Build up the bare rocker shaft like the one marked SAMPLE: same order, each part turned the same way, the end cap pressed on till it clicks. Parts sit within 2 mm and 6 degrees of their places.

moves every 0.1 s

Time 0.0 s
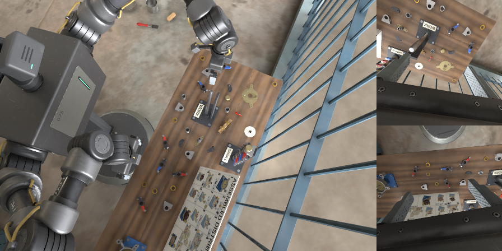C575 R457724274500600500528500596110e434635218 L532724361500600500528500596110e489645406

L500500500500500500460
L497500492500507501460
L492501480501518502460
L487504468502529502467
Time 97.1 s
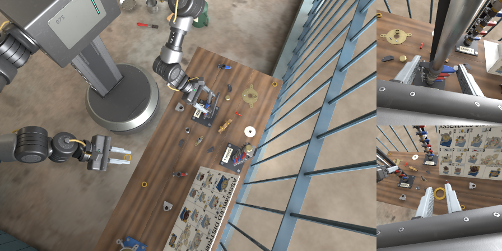C575 R454723276576564495493501400024e339674272 L529770342570564468459500409072e504683403

hold
hold
L500500500500500500500
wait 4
R500500500
hold
hold
R502500502 L500500500500500500510
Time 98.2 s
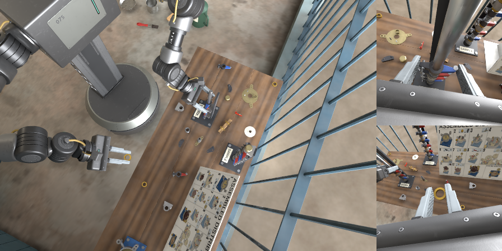C575 R454723276577564495493500400024e339674272 L529770342570564468458500409072e504683403

R512501513 L500500500500500500508
R525503527500499500500 L499499501
R538505540499498500500 L491492505
R546505549499497500500e559487505 L483484509
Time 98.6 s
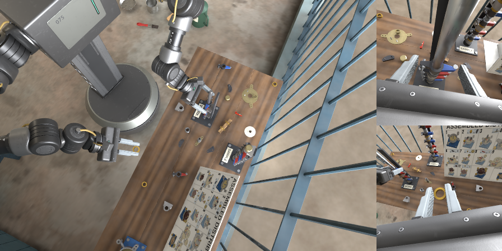C575 R464724286576564496495500400024e351672272 L528769343570564468458500409080e503682403

R548506553500497500500e563487509 L481478512500502501500
R548505554500497500500e566490514 L485472514500505501500
R548505553500497500500e565494518 L496463518500513500500
R548506552500497500500e563495523 L508454523500520500500
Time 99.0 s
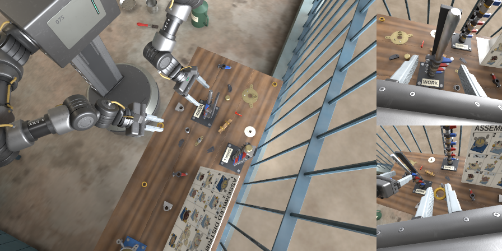C575 R484727308576565499499500400024e379667278 L522757349566564462450500413080e506671409

R550506554500497499500e563498528 L516449528500525501500
R549505554500497499500 L519450531500527501500
R547505552500497500500 L520452533499527500500
R543505546 L520456534499528500500
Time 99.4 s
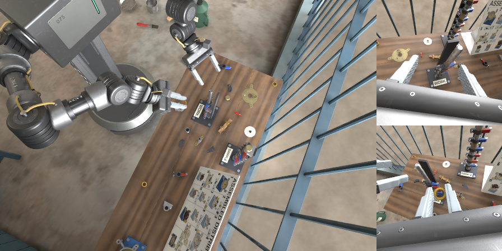C575 R505729331576565503504500400024e404667292 L529736361548565441422500437080e521662452

R534504536500498499500 L520463535499527500500
R523502525e525501523 L521471536499525500500
R512501512e513499513 L518480531499520500500
L513488523499514500500
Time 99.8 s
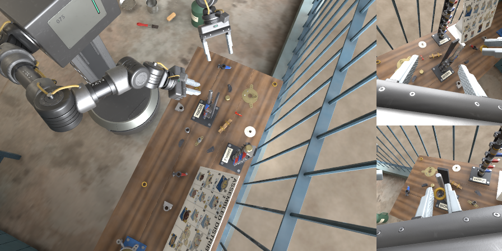C575 R516731344576564504506500400024e416668302 L537724376524564427405499468080e521669488

R499499498500500500500 L507495511500507500500
hold
hold
L500500500500500500500
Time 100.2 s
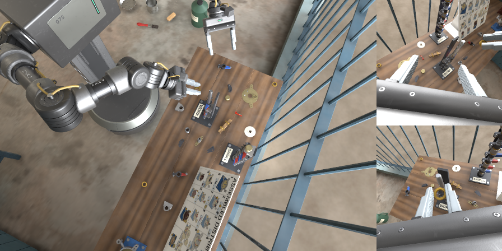C575 R516731343576564504506500400024e416668302 L539723379519564426403500474080e520670492

hold
hold
hold
R515503500500500500504
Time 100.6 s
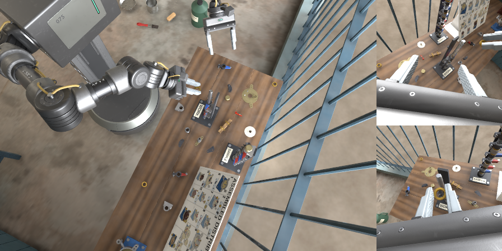C575 R516731343576564504506500400024e416668302 L539723379519564426403500474080e520671492

R530505502
R534507503
R529505503
R516506501
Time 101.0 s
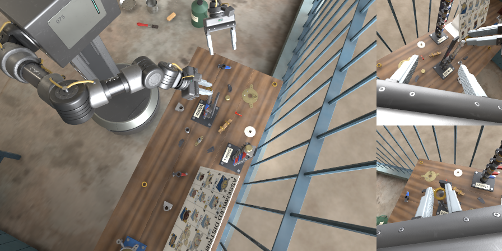C575 R529733344576565504506500400024e424673309 L539723379519564426403499474080e520671492

R504507500
R499511499
R499516499
R500527500
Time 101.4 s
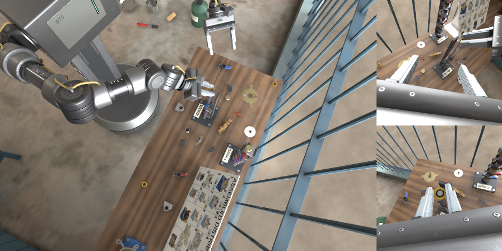C575 R530738344576564504506500400024e425676310 L539723379519564426403500474080e520671492

R500537501
R499542500
R499545500
R499540500
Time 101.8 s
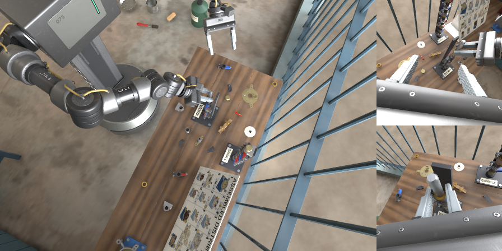C575 R530755344576564504506500400024e427688309 L539723379519564426403500474080e520671492

R499531500
R499521500
R499513500e502505502
R499506500e501500502
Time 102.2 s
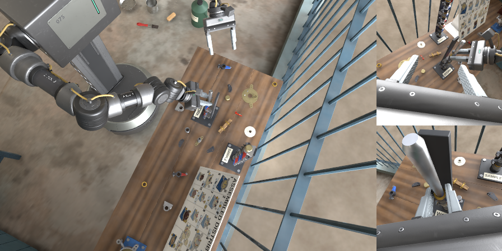C575 R530766344576564504506500400024e428695310 L539723379519564426403499474080e520670492

hold
hold
hold
R499500500500499500510
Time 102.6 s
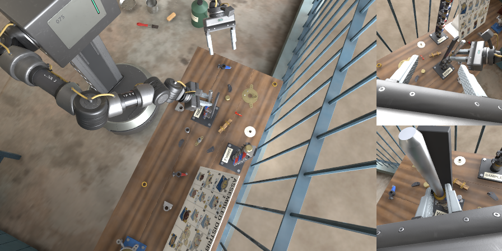C575 R530766344576564504506500400024e428695310 L539723379519564426403499474080e520671492

R499500500500499500508
hold
hold
R499498500
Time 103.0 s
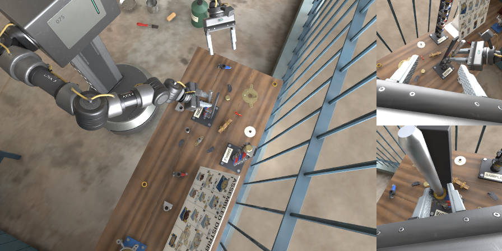C575 R529766344576564505506500400032e428695310 L539723379519564426403500474080e520671492

R490490500
R479483499
R474482495500501500500
R476489489500502500509
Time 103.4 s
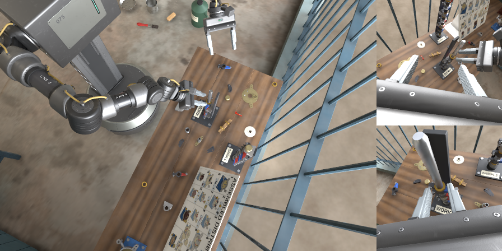C575 R522761343576564504506500400032e424690304 L539723379519564426403499474080e520671492

R481507477500504500500
R485527467500506501500
R487542464501508501500
R488547466501509500500
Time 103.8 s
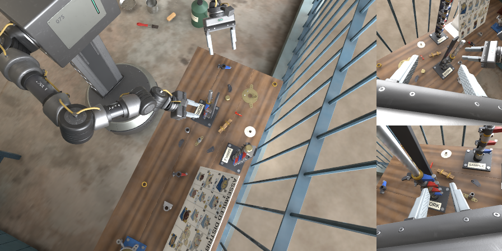C575 R515770331576565498497500400041e417695297 L539723379519564426403499474080e520671492

R491541475500507500500
R493530485499505500500
R497516494
Re501501501 L500500501
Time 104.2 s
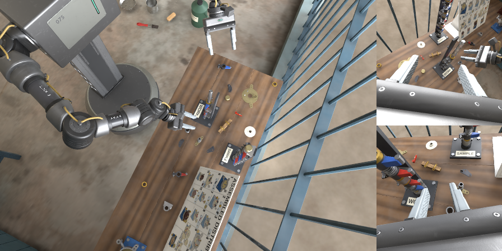C575 R513783324576565492490500401041e415705296 L539723379519564426403500474080e520671492

hold
R500499500
B500500499
B502500492
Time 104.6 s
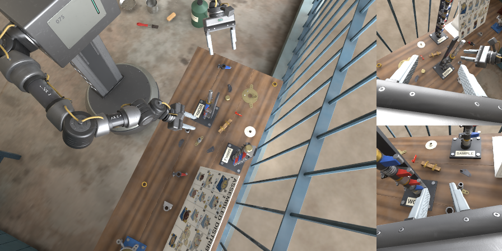C575 R512783324576565492490500401041e416705296 L539723379519564426403500474080e520671492

B505500479
R499500498 B509500465
L500501496 B512499452
B515499442
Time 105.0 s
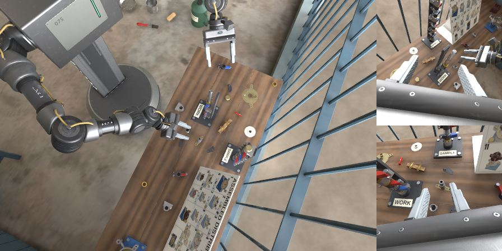C575 R504783308574565484480499402041e405704290 L536723361512564424401499484080e528671475

R499501498 L499500497 B517499435
B518499432
L499499500500501500500 B518499429
R499499501500501500500 B518499429
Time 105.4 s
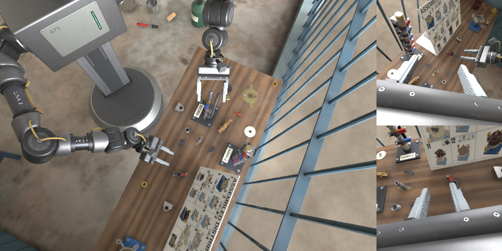C575 R482783279570565469460500408041e382704282 L525723324496564424400499505080e541671437

B516499433
R500500500 B514499443
B512499452
B509500465
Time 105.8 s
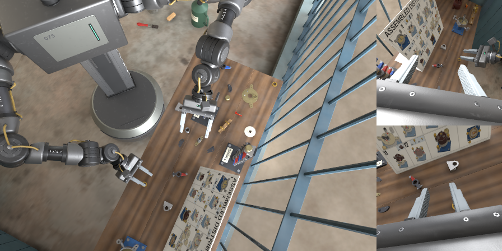C575 R460783258563565457444500417041e361705279 L509723295482565426403499523080e545671404

R501499502 B504500480
R502499502 L502499503
R502498503500499500500 L502499504499499500500
hold
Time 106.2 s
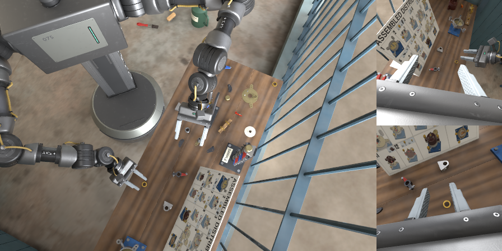C575 R456783256562565456442500419041e358705279 L506723291480564426403500526080e545671399

hold
hold
hold
hold
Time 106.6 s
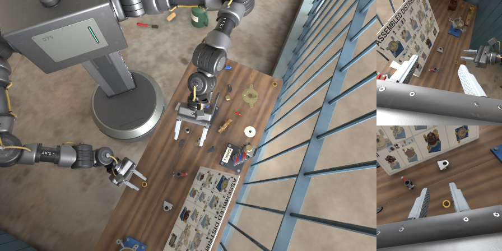C575 R455783255562565456442500419041e357705279 L506723290480564426403500526080e545671398

hold
R499519500 L498513511504508499478
R498538499500501500500 L495528521508518497500
R498545499 L494542530511526494500
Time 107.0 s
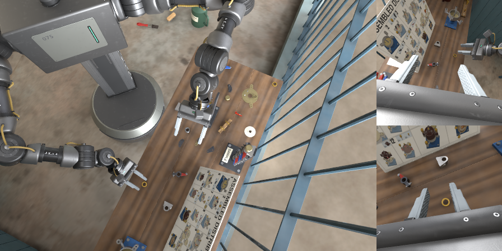C575 R455791255562565456441500419041e358710280 L505729295473569433407500537076e546673400

R499535499499501499500 L494549537513531492500
R499521500 L493553542514534490500e497501487
R499507501 L492553543513535488500e496502481
L492553542511535486500e496507477
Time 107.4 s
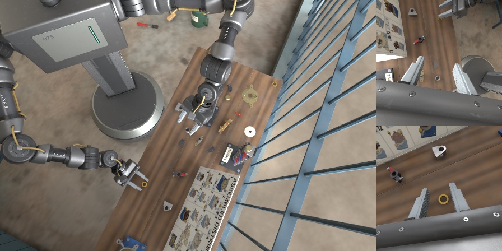C575 R455801255562564454441500420041e359718282 L502750312459584464435500576058e546675396

L493554542509535485500e496512476
L494554542507535484500e494513474
L494553541505534483500e495517476
L494552540502534483500e493521475
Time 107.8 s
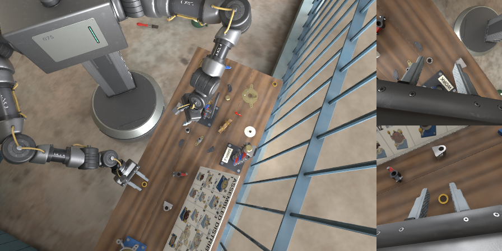C575 R455801255562564454441500420041e359718282 L499774330469595494482501598058e544681385

L494553541501534483500e494524477
L494550539499533483500e496529481
L495547536497531484500
L496537528496524488500
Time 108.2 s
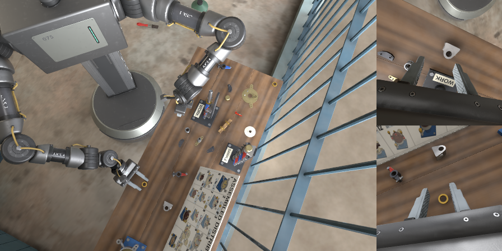C575 R455801255562564454441500420041e359718282 L496795346492600502530500595058e542693377

L497526520497517492500e496523493
L498513511498509496500e499515499
hold
hold
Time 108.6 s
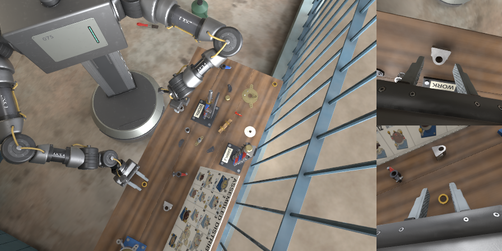C575 R455801255562564454441500420041e359718282 L495803352500600500545500589058e541700375

hold
R499512500 L500511500
R499523500 L501522500500499500500
R499526501 L501526500
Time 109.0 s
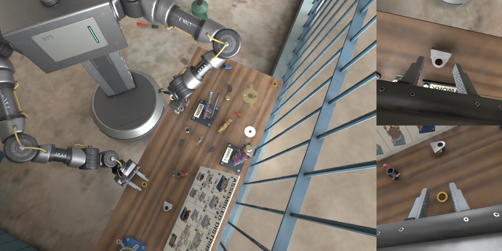C575 R454805255562564454441500420041e360722283 L495807352500600500545500589058e540703375

R500521500 L500521499
R500513500 L500513501
R499507500500500500460 L499506501500500500460
R500502500 L499502501500500500460
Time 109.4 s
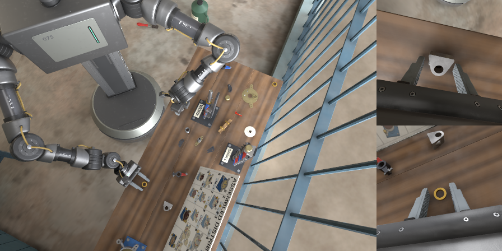C575 R454812255562564455441500419041e361726285 L496814352500600500545500590058e540708375

R501501500 L499501500500500500460
hold
L500500500500500500460
L500500500500500500490
L500500500500500500490
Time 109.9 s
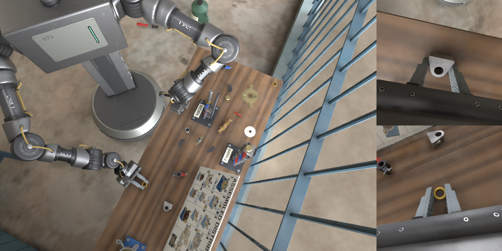C575 R455812255562564454441500419023e361726285 L495814352500600500545500590040e540708374

L500500500500500500490
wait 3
R499485500e499485495 L500484500500499500500
R497468499 L499468498500497500500
R485455496 L496455493500487500500
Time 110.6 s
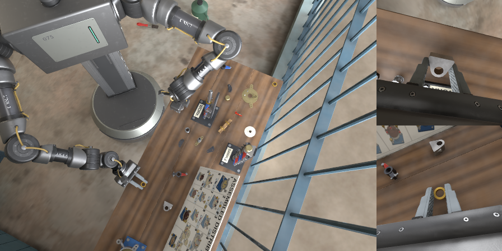C575 R454803255562564455441500419023e360721283 L495805351500600500541500591040e540703375

R471453496500499501500 L493449489500476500500
R461448493e477476490 L490441483500465500500e493456489
R454448492501499500500e449455488 L488439480501459500500e489452487
R451447492501498499500e446452493 L488439478501457500500e487453489
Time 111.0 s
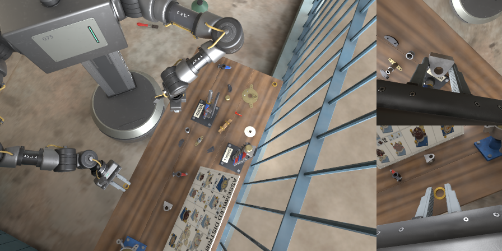C575 R436782252562565455441500419023e343704277 L491780343500600500489500599040e538686372

R451447492e445455499 L489439479501456500500e486453493
R452446492500499500500e446459504 L489438478500455500500
R452447493500499500500e445460510 L488440478500455500500e483451498
R451447493500499500500e445462515 L487442477500456500500e478451498
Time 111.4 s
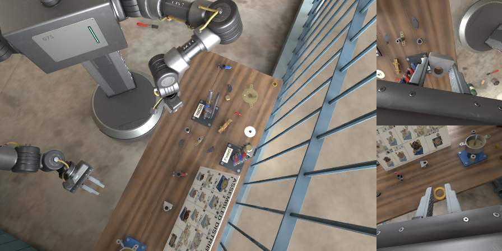C575 R416759249563564456443500418023e319686278 L487754334500600500430500571040e532666370

R451447492e445465520 L486445474500456500500e476457496
R451448492501499500500e447469524 L484453471500456500500e474464492
R452447492 L483458466500455500500e468466488
R453449492500499501500 L481466461500455500500e466474482
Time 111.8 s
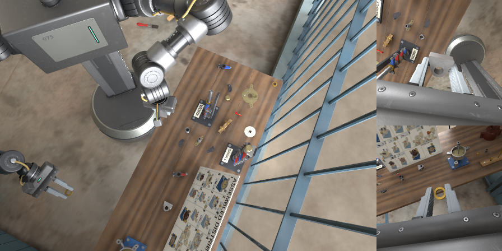C575 R398740246563564457444500417023e296672287 L481736323500600500402500522040e520649366

R456453492500499501500 L479473458500456500500e465483477
R464462494 L477480455500458500500e460486474
R474473495500499500500 L478486455500460500500e460492473
R487486497 L482493463499469500500e469500476
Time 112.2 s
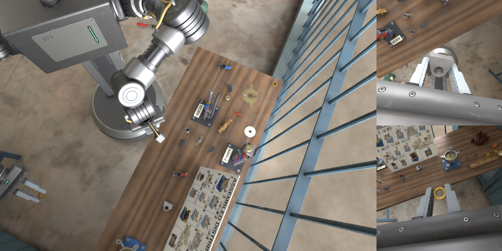C575 R382723243564564458445500416023e282667297 L470726302500600501411500454040e504643355

L487498473499478500500e478504481
L494500485499488500500
hold
hold
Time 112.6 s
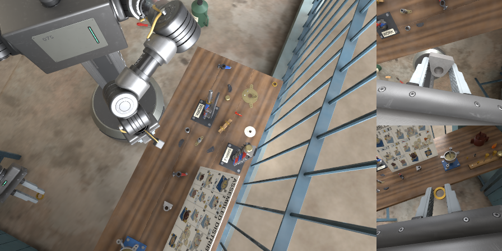C575 R382723243564565458445500416023e281667298 L468726296500600500419500442040e498644350

hold
B500500501
B500500508
B500500521
